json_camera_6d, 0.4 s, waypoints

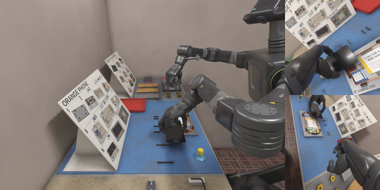R 195 -47 1079, 5 93 37, -74 28 -61, 15, tips 17 26 107, 17 68 108, 6 44 74, -10 40 66, -21 39 59. L 133 145 768, 5 93 37, 100 -3 -6, 70, tips 15 -4 125, 24 -89 125, 7 -90 125, -10 -42 56, -22 -42 51. Base. Camera 470, -5 -93 -37
{"right": {"position": [0.195, -0.047, 1.079], "rotation": [0.673, 0.241, -0.699, -0.738, 0.282, -0.613], "gripper": 0.015, "thumb": [0.017, 0.026, 0.107], "index": [0.017, 0.068, 0.108], "middle": [0.006, 0.044, 0.074], "ring": [-0.010, 0.040, 0.066], "little": [-0.021, 0.039, 0.059]}, "left": {"position": [0.133, 0.145, 0.768], "rotation": [0.039, -0.372, 0.928, 0.998, -0.034, -0.056], "gripper": 0.070, "thumb": [0.015, -0.004, 0.125], "index": [0.024, -0.089, 0.125], "middle": [0.007, -0.090, 0.125], "ring": [-0.010, -0.042, 0.056], "little": [-0.022, -0.042, 0.051]}, "base": [0.000, 0.000, 0.000]}

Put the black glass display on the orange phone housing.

{"right": {"position": [0.195, -0.047, 1.079], "rotation": [0.673, 0.241, -0.699, -0.738, 0.282, -0.613], "gripper": 0.015, "thumb": [0.017, 0.026, 0.106], "index": [0.017, 0.068, 0.108], "middle": [0.006, 0.044, 0.074], "ring": [-0.010, 0.041, 0.066], "little": [-0.021, 0.039, 0.059]}, "left": {"position": [0.172, 0.113, 0.844], "rotation": [0.039, -0.371, 0.928, 0.998, -0.035, -0.056], "gripper": 0.055, "thumb": [0.016, -0.020, 0.125], "index": [0.023, -0.080, 0.126], "middle": [0.006, -0.084, 0.125], "ring": [-0.011, -0.042, 0.057], "little": [-0.021, -0.042, 0.051]}, "base": [0.000, 0.000, 0.000]}
